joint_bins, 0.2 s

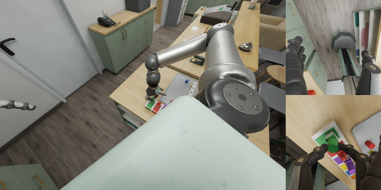R joints 94 65 -117 130 -76 -14 -106, 353 -329 969, -3 -8 -100, -19 -98 9, 18, tips 0 -20 144, 23 98 133, 0 16 146, -23 94 136. L joints 144 40 -132 110 -75 35 -121, 491 268 1254, 0 0 -100, 0 -100 0, 126, tips 0 76 145, 23 -74 147, 0 -74 147, -23 -74 147. Torso joints 864. Base. Head -38 57. Camera 110 -44 1577, 43 -34 -84, -62 -79 0

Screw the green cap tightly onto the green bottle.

125 129 133 123 127 135 207 7 128 128 128 128 125 130 128 127 128 128 125 129 128 128 128 128 128 128 128 255 128 128 128 128 128 128 128 128 128 128 128 128 128 128 128 128 128 128
